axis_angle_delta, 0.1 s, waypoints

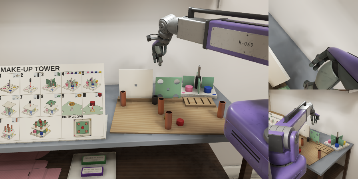R 727 246 206, 4 -8 -100, 99 11 3, 37, tips 15 18 122, 23 70 123, 6 69 123, -8 32 78, -18 32 70. Base. Camera -376 524 538, 91 -13 -39, -14 -99 -1

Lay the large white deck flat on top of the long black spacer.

position: -1.0 8.7 -0.1; rotation: 0.28 0.06 -0.96 10.5; gripper: 2.2; thumb: 0.0 1.1 0.0; index: 0.0 -0.5 0.0; middle: 0.0 -0.3 0.0; ring: 0.0 -0.1 -0.1; little: 0.0 0.0 0.0
base: 0.0 0.0 0.0
